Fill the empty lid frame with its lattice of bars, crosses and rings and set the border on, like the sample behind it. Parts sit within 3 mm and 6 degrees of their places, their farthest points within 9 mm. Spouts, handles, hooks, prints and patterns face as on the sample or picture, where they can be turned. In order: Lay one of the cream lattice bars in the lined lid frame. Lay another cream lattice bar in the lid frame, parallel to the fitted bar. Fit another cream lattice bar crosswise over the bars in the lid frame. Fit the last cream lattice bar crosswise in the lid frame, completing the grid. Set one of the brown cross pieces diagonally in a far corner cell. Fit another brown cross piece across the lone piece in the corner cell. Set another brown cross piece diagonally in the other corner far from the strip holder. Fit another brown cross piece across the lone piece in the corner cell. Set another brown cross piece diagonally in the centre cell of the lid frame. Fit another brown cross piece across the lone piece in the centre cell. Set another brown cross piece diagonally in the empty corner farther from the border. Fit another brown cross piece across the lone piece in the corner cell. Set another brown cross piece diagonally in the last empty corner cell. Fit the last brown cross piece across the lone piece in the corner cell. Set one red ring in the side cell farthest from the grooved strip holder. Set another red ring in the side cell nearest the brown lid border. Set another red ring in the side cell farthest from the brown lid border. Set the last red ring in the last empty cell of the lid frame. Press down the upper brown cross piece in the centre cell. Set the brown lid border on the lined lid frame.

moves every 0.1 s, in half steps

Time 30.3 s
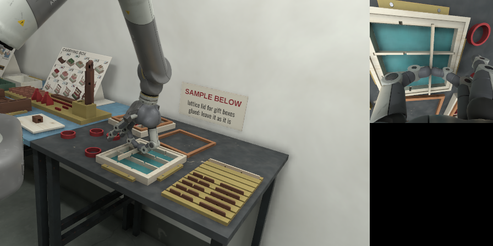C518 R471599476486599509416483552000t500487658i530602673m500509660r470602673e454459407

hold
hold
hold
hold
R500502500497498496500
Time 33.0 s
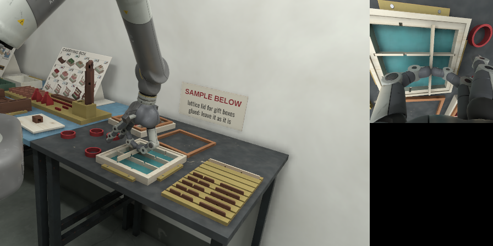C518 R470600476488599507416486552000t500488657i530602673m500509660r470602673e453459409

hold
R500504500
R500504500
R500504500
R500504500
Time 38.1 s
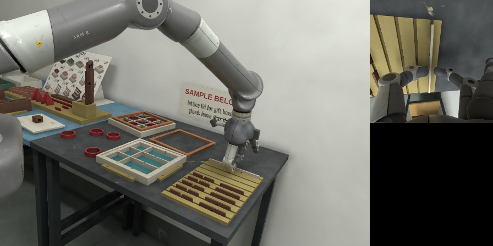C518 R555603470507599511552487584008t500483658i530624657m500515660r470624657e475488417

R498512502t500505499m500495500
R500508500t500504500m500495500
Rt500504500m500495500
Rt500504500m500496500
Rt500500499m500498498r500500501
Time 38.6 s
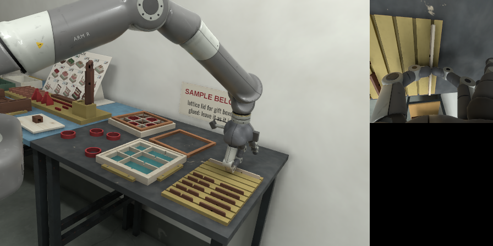C518 R555604470507599511552487584000t500488659i530624657m500510661r470624657e475489418

Rt500501497i500494505m500495496r500496503
Ri500493506r500493506
Rt500503498i500492506m500496498r500493506
Ri500492506m500496499r500492506
R500498502i500492506r500492506
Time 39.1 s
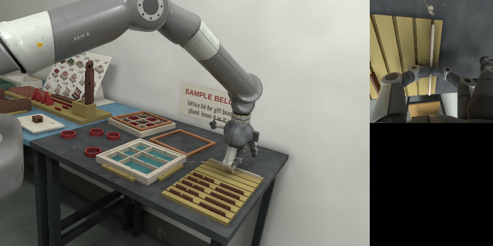C518 R555604470507599511552487584000t500487657i530615665m500509659r470615664e475489418

R500496502i500492505r500492506
R496490501500502500500i500492505r500492505
R490480500500506500500i500492505r500492505
R477474498500514500500i500493504r500493504
R462472495498522500500i500494503r500493504
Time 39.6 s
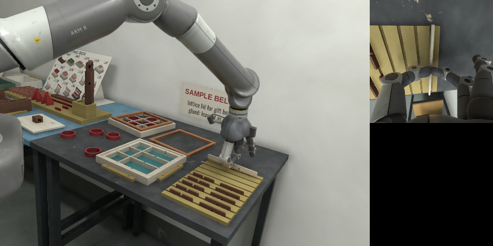C518 R551600470508599511558487580000t500487658i530603672m500509660r470604672e472485418

R442472495498534500500
R422474496498546502500
R407484495498556502500e424442527
R401494494498560500500e416450532
R397500495498562500500e418456530
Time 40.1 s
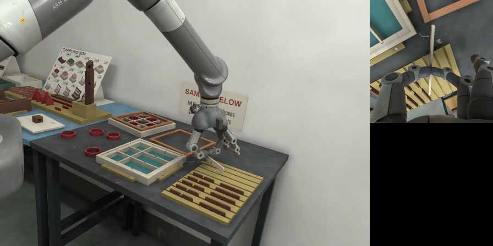C518 R528596468511599506589487543000t500487658i530600673m500509660r470600674e454469423

R397500495498564502500e420464527
R399500495500564502500
R399500495498562502500
R397500495498562502500
R400502497498562502500
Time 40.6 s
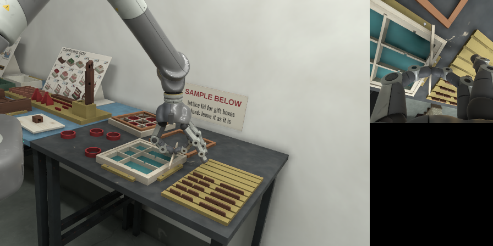C518 R499596466512599499598488484000t500487658i530600673m500509660r470600674e432460429

R410502497498556502500
R422500496498548502500
R438504497500536502500
R457508498500526502500
R475510499498516500500
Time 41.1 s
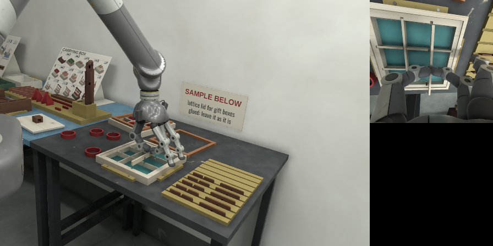C518 R483596465510599495587489451000t500487658i530600673m500509660r470600674e418457431

R486510499498508500500
R494506501
R500502500
hold
hold
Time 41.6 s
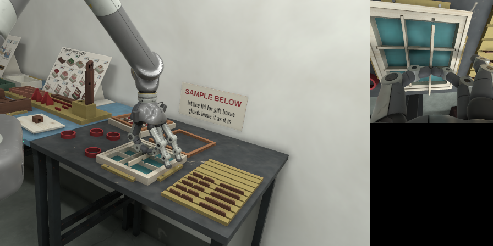C518 R481598465509599494585489448000t500487658i530600673m500509660r470600674e417458432

R506504509497500493500
R511508516493500487500
R507508515497500493500
R507504505502500502500
R506502499
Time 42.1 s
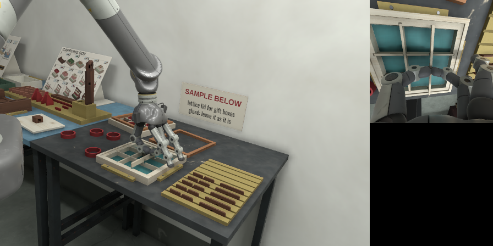C518 R483599468513599493584485448000t500487658i530600673m500509660r470600674e415461435

hold
hold
hold
hold
R500500500500502502500
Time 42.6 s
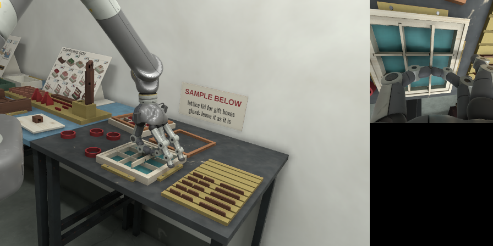C518 R483599468513599493584485448000t500487658i530600673m500509660r470600674e416461435

R498502500501502506500
R500504500
R502504500
R500504500
R500504498
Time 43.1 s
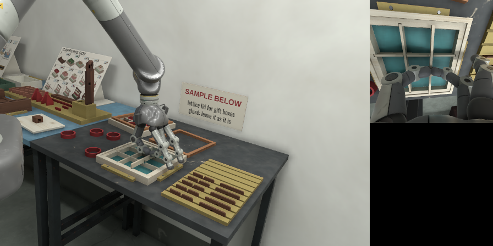C518 R483601468511599493584487448000t500487658i530600673m500509660r470600674e418461435

R500504498
R500506498
hold
R500504500
hold
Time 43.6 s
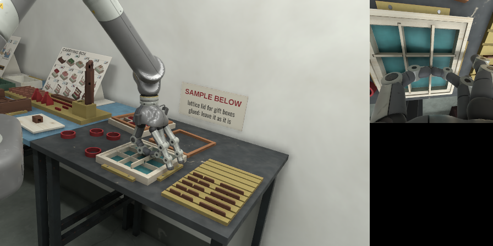C518 R483601468511599493584488447000t500487657i530600673m500509660r470600674e418461436

hold
R500508500
R500514500
R500520500
R500524500
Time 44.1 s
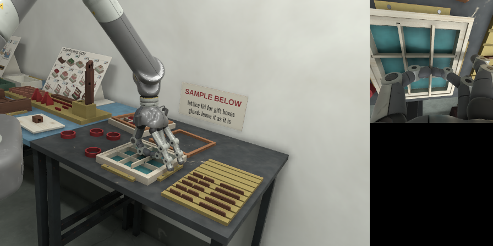C518 R483602468511599494584487447000t500487657i530600673m500509658r470600674e418462436

R498526498
R498526498
R498526498
R498526498
R498526498
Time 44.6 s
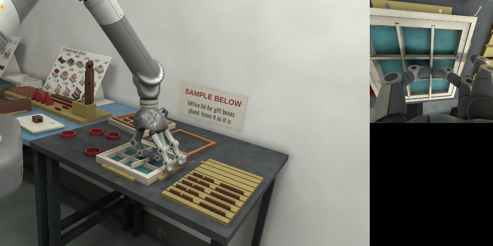C518 R483604468511599494584488447000t500487656i530600673m500510657r470600674e419463437

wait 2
Rt500502500m500493497
hold
R500502500
R500500500
R500500502
R500498502
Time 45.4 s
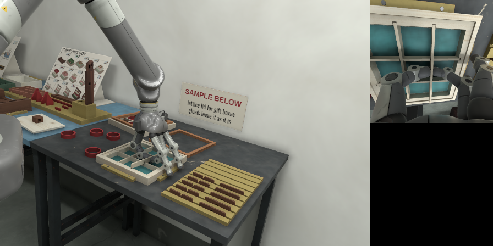C518 R483606468511599493584488447000t500487657i530600673m500510660r470600674e419464438

R502500502t500502500m500492496
R502502502
hold
R502504500
hold
R502504500
hold
R502506500
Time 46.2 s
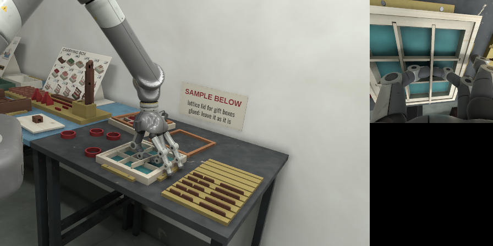C518 R483606468511599493584487448000t500487657i530600673m500510660r470600674e420464438

hold
R500504500
R500504500
hold
R500504500
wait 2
R498502500t500501500m500496498
R498500498t500499500m500499500
Rt500498500m500501500
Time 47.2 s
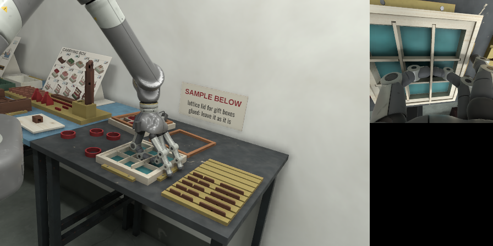C518 R483607468511599493584487448000t500487657i530600673m500510660r470600674e420464438

R500500498t500497500m500503500
R500494498t500496500m500504499
R500486498t500496500
R502484500503500504500t500498500i500507496m500504500r500507496
R502486500505500507500i500515491r500515490
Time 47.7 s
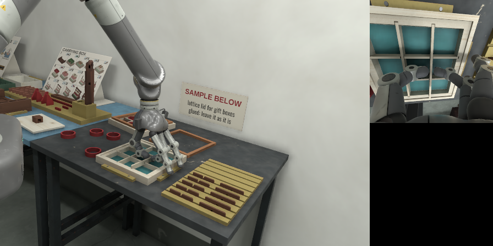C518 R483604468509599495584490447010t500482657i530604671m500516660r470603672e420463437

R502490500i500518489r500516490
Ri500516489r500515490
Ri500510492r500510492
Ri500506495r500507494
Rt500504501i500504497m500496500
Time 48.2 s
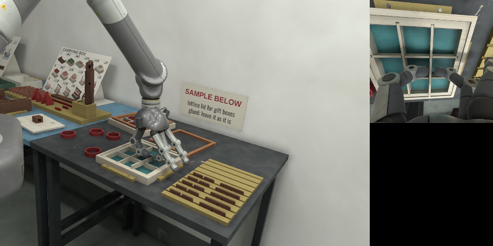C518 R483603468507600496585491447011t500482657i530624658m500517660r470620661e421462435

Rm500495500
R500502500t500505500m500495500
Rt500504500m500495500r500504496
Rt500504500m500495500
Rt500499499m500499499
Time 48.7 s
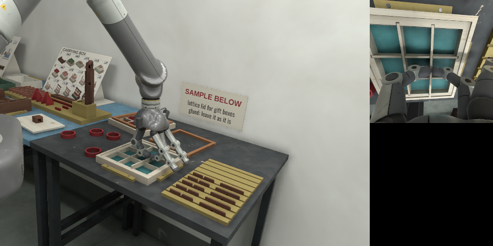C518 R483603468507600496585491447000t500487658i530624658m500510661r470620661e421462435

Rt500500498i500499501m500497497r500502498
R500500500t500501498i500494505r500498502
Rt500503499i500492507m500496498r500495504
Ri500491507r500495504
Ri500492506r500495504
Rr500496503
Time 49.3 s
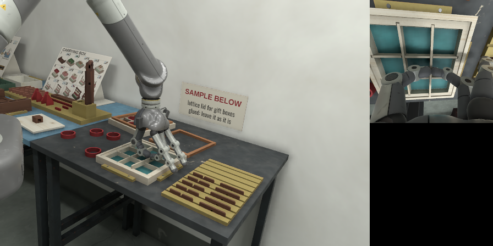C518 R483603468507600496585491447000t500487657i530614666m500509659r470615666e421462435

Ri500494504m500496498
Ri500495503r500498501
R500504500
R500508500i500496502r500498501
R500512500i500496502m500496499r500496503
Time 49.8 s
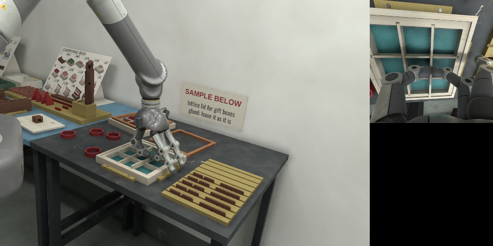C518 R483603468508600496585491447000t500487657i530607670m500509659r470610668e421462435

R500514500i500495502r500495503
R500514500i500495502r500497502
R500516500
R500514500i500498501r500499500
R500516500
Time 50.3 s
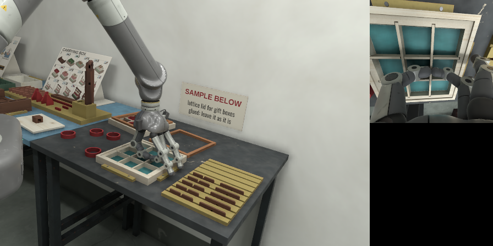C518 R483605468508600496585491447000t500487657i530600673m500509658r470606671e422463436

hold
Rr500496502
hold
hold
R500506500t500501500m500498500r500499500
R500498500t500501500m500499500r500502499
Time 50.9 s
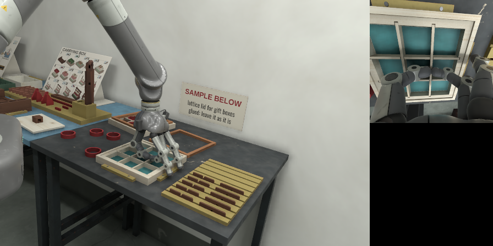C518 R483605468507600496585491447000t500487657i530600673m500509658r470601673e422463436

R500492500t500498500m500501500
R502488500t500497500m500503500
R502484498500498500500t500495500i500505498m500505500r500505497
R503482493500494500500i500513492m500505501r500512492
R507480484500486500500t500497501i500518488r500516489
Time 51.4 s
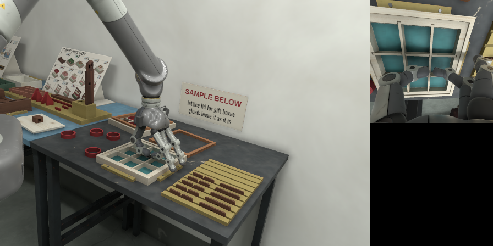C518 R484601467508600496586491450008t500483657i530608669m500514659r470611668e421461434

R514480475500476500500i500515489m500503502r500514490
R522480463500464500500i500510493m500502501r500510493
R529480450498454500500t500499500i500506495r500505495
R534486441500446500500t500499500i500505497r500503497
R537496436500440500500i500504497r500502498
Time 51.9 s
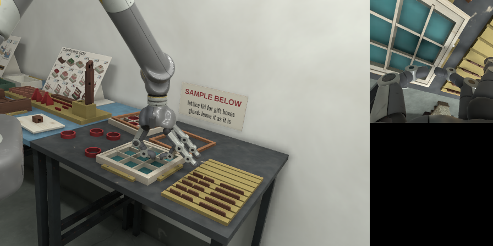C518 R490597456509600499598491484011t500482658i530622659m500516660r470621660e427454423

R538500434500438498500r500505496
R538500434500438498500
R536498432500436500500r500503497
R538500434500436500500
R538500434500438500500
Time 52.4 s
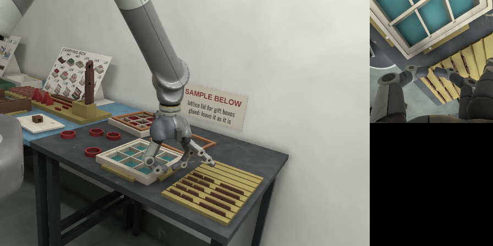C518 R501597436509600505587490548012t500482658i530625657m500516660r470625657e439450407

R537500436500440500500
R534508441500444500500
R529518448500452500500
R523522461500462500500
R517520472502474500500
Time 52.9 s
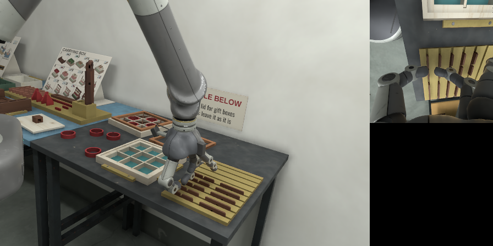C518 R509600423506599508557490582012t500482658i530625657m500516660r470625657e450452394

R509516482502484500500
R504512491500492500500
R502506498
hold
hold
R498506500t500504500m500496500
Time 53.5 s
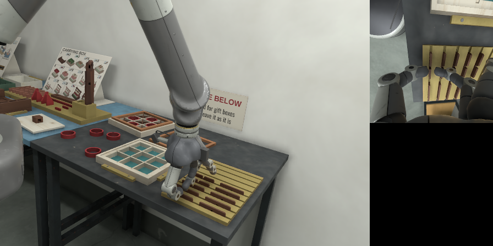C518 R510602421505599509552489585012t500481658i530625657m500516660r470625657e454453392

R498512500t500505500m500495500
R500512500500502500500
R500508500t500504500m500495500
Rt500504500m500495500
Rm500495500
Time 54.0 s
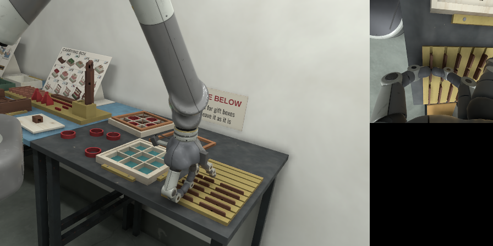C518 R510605421505599509553490584000t500487658i530625657m500510660r470625657e455454393

Rt500499500m500499500
Rt500501499i500497503m500497498r500497503
Rt500502498i500493506m500496497r500493506
Rt500503498i500493506m500495497r500493506
Ri500492506r500492506
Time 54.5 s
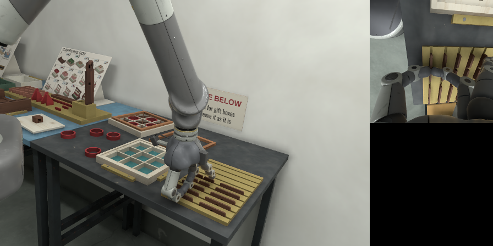C518 R510605421505599509553489584000t500487658i530621661m500509659r470621660e455454393

R500498500i500492506m500496499r500492506
R500496500i500492506r500492506
R496490503500498500500i500492505r500492505
R493482507500496500500i500496503m500496498r500494504
R481476516498492500500i500498501
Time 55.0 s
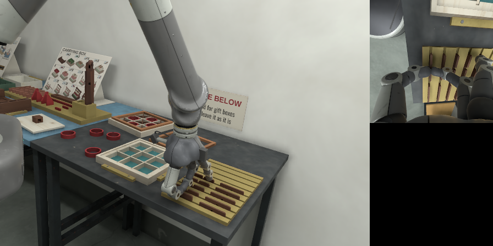C518 R510603421505599509552489585000t500487658i530609669m500508660r470609669e453453392

R469472528498486500500i500498501r500496502
R451470544498478500500i500499500r500497501
R435474557498472500500i500498501
R424484569496468501500i500498501
R419494576496464503500
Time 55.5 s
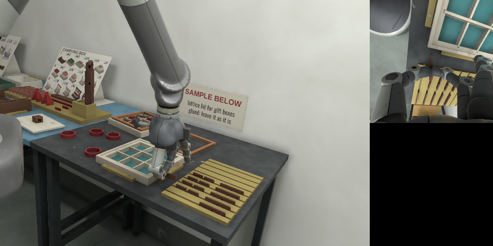C518 R495596435504600508532491595000t500487658i530606671m500508660r470604671e443448395

R415500577496464503500
R415500577498464500500r500501500
R413500577498462500500e472500536
R415500577496462503500e474502537
R425500569496466503500
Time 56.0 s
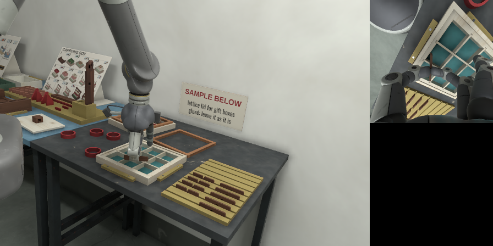C518 R471596456500600505496495600000t500487658i530605671m500508660r470606671e435448405

R436502559498472500500
R449506544500478500500
R462512534500484500500
R477514521500492500500
R490512510500496502500
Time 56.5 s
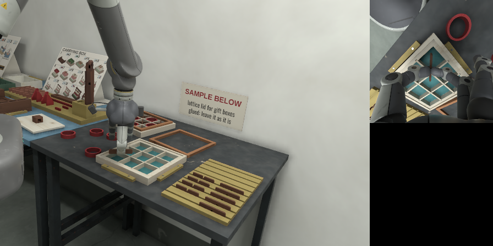C518 R458598467500600503478497597000t500487658i530605671m500508660r470605671e433450411

R496506503
hold
hold
R494502499503500493500
R489506498506500489500
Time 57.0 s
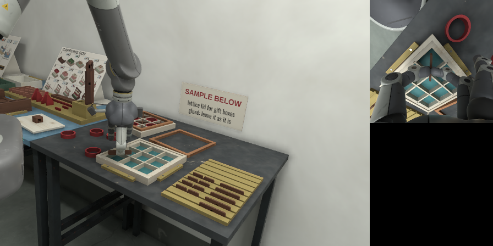C518 R457599467501600504477496597000t500487658i530605671m500508660r470605671e432450412

R487506498506500489500
R494506499504500491500
R496506499
R498504498500500502500
R500506500499500506500
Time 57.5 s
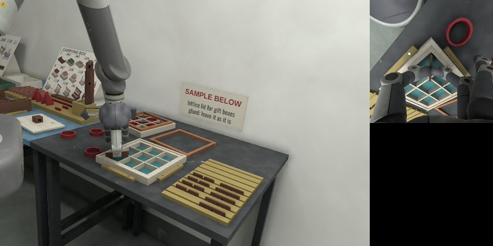C518 R455601467506600507477494597000t500487658i530605671m500508660r470605671e429449413

R502506500500500508500
R502508500502500510500
R502510500504500509500
R502510500505500507500
R502506500505500503500
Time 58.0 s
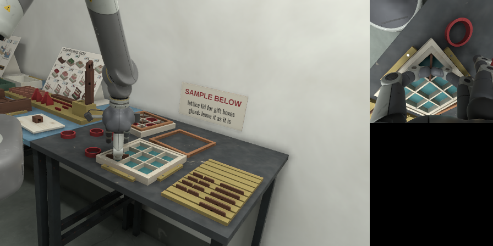C518 R456603467498600509477490597000t500487658i530605671m500508660r470606671e436451412

hold
hold
Rt500502499m500497498
R500500500t500501500m500499500
Rt500499500m500501500
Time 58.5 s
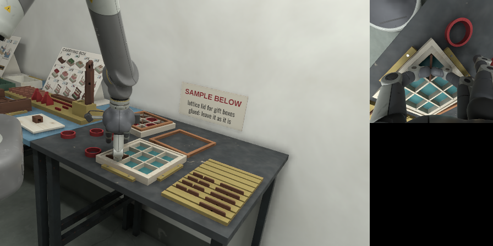C518 R456603467498599510477489597000t500487658i530605671m500508660r470606671e436451411

Rt500498500m500502500
Rt500496500m500504500
Rt500495500m500505500
Ri500509494m500507500r500507496
Ri500514490m500505500r500511493
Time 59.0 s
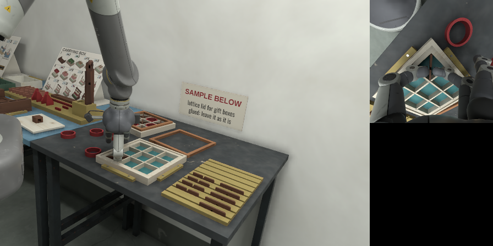C518 R456603467498599510477489597008t500483658i530606670m500514660r470607670e436451411

Ri500515490r500516488
Ri500511492r500511491
R500498500i500507495r500508493
R500494500i500503497
R500490500
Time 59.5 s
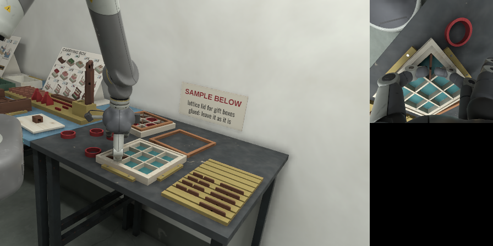C518 R456603467498599510477490597012t500482658i530623659m500517660r470624658e436451411

R504484497i500503497
R509482492500502500500
R519482484500506500500
R532482474500510500500
R551484460500516502500
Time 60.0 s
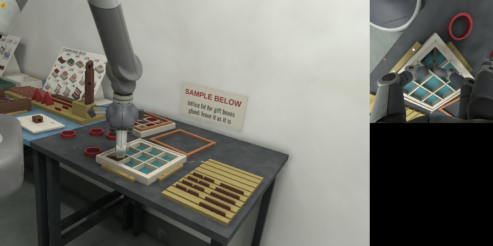C518 R460598464499599511481489598012t500481658i530622659m500517660r470624657e435448406

R567490445500520502500
R580496436500524500500
R587498431500526500500
R590498428498526500500
R592500428498528500500
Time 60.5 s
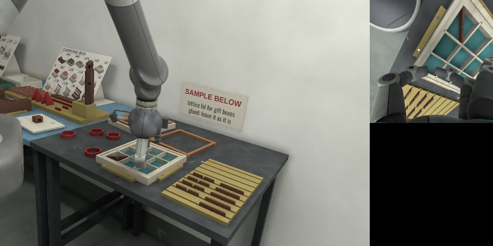C518 R482597447500599511504489599012t500481658i530623659m500517660r470624657e442448397

R590500428500528498500
R588500428500526498500
R590500428500526500500
R590500428500528500500
R590500428500528498500
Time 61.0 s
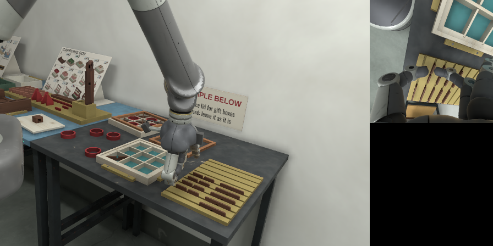C518 R507597427503599511529489595012t500481658i530623659m500517660r470624657e451451390

R586502429498526498500
R580510436498524500500
R569518446500520500500
R553520457500516498500
R537518469500512498500
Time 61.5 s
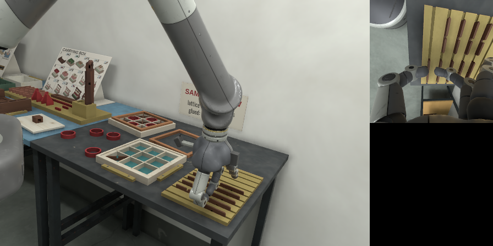C518 R526599412504599509548490587012t500481658i530623659m500517660r470624657e461457385

R523516483500508498500
R513512492
hold
hold
R500500500
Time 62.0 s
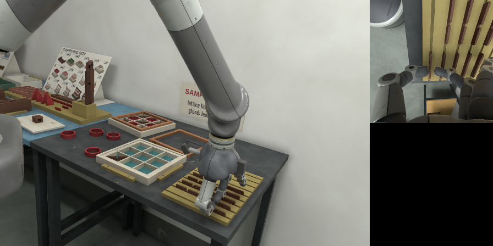C518 R531602408506599509552490585012t500481658i530623659m500517660r470624657e464459385

hold
R500502500t500504500i500502498m500496500e500500508
R498506500t500505500m500495500
R496510503m500495500
R498510502t500504500m500495500
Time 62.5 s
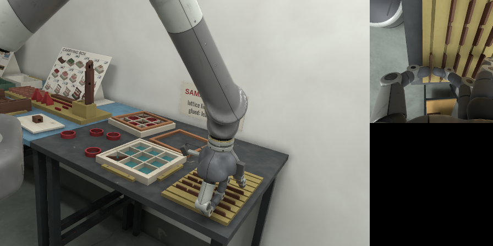C518 R530604408506599509552490585003t500486658i530622660m500512660r470624657e464460386

R500508500t500504500m500495500
Rt500504500m500495500
Rt500499499m500499499
Rt500501498i500501499m500496497r500497503
Ri500497503m500495497r500493506
